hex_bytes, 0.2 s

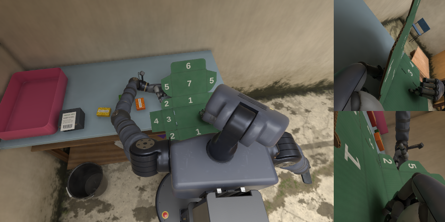R 195 960 554, -23 71 66, -88 -44 17, 0, tips 21 44 81, 17 50 125, 6 43 74, -10 40 66, -22 39 60. L -14 890 649, 65 16 -74, -70 -25 -67, 96, tips 15 12 123, 25 -109 123, 7 -106 126, -10 -40 66, -21 -39 59. Base. Camera 972, -2 85 52, 100 2 0

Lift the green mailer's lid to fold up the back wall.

800800800800800800FFF8008008008007EC7FA8008008008008008008008008007CB8808C87A36728E10008008008007F7817808800800800800800800800800800800800800
